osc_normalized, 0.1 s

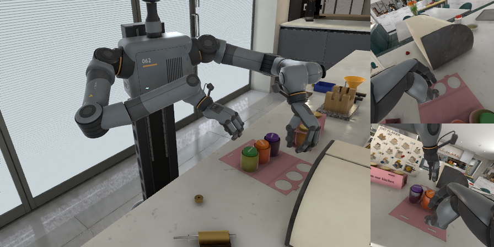R 452 142 84, 14 39 -91, 92 28 26, 19, tips 17 23 124, 25 58 122, 6 58 121, -14 58 118. L 640 239 99, -2 -35 -93, -95 -29 13, 16, tips 17 -31 123, 25 -63 125, 6 -63 125, -14 -63 121. Base. Camera 1218 -373 587, -82 34 -45, 41 91 -5

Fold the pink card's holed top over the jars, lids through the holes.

[0.000, 0.000, 0.000, 0.000, 0.000, 0.000, 0.75, 0.000, 0.000, 0.000, -0.002, -0.018, -0.006, 0.000, -0.012, -0.007, 0.001, -0.011, -0.007, 0.000, 0.000, 0.000, 0.000, 0.000, 0.000, 0.68, 0.000, 0.000, 0.000, 0.000, 0.000, 0.000, 0.000, 0.000, 0.000, 0.000, 0.000, 0.000, 0.000, 0.000, 0.000]
